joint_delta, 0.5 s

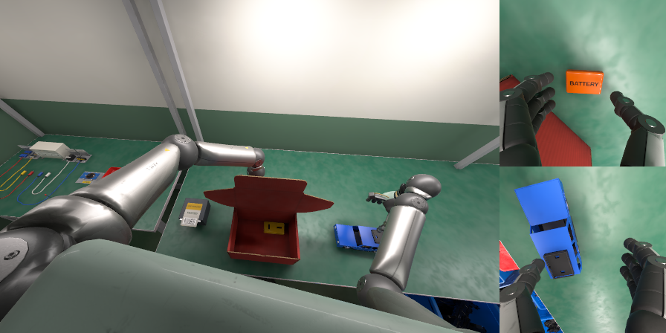R joints 16 9 24 89 7 -106 -29, 512 -457 895, 1 0 -100, 100 -5 1, 113, tips 0 -66 144, 23 65 146, 0 65 147, -23 65 147. L joints 69 11 -110 63 -60 -9 -68, 534 78 783, 0 0 -100, 85 -52 0, 81, tips 0 50 145, 23 -49 147, 0 -48 147, -23 -49 147. Torso joints 861. Base. Head 12 52. Camera 129 15 1580, 60 13 -79, 21 -98 0

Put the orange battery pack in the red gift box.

R500500500499500500500501t500500500i500500500m500500500r500500500 L462473485417541517465487t500495500i500509500m500508500r500508500 B500500500
